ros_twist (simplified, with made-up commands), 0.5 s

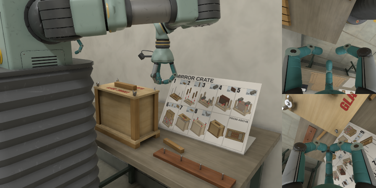R 485 -176 1061, -1 0 -100, 100 0 -1, 10, tips 0 -14 132, 10 5 131, -12 7 132. L 404 420 1158, 0 0 -100, -66 -75 0, 37, tips 0 27 133, 23 -13 132, -23 -13 132. Base. Camera -227 -738 1261, 69 67 -26, 69 -72 -1

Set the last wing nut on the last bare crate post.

right_twist: {linear: {x: 0.002, y: 0.042, z: -0.028}, angular: {x: 0.00, y: 0.01, z: 0.08}}
right_gripper: {position: 0.000}
right_thumb: {thumb_x: 0.000, thumb_y: 0.000, thumb_z: 0.000}
right_index: {index_x: 0.000, index_y: 0.000, index_z: 0.000}
right_middle: {middle_x: 0.000, middle_y: 0.000, middle_z: 0.000}
left_twist: {linear: {x: 0.000, y: 0.000, z: 0.000}, angular: {x: 0.00, y: 0.00, z: 0.00}}
left_gripper: {position: 0.038}
left_thumb: {thumb_x: 0.000, thumb_y: 0.000, thumb_z: 0.000}
left_index: {index_x: 0.000, index_y: 0.000, index_z: 0.000}
left_middle: {middle_x: 0.000, middle_y: 0.000, middle_z: 0.000}
cmd_vel: {linear: {x: 0.000, y: 0.000}, angular: {z: 0.000}}
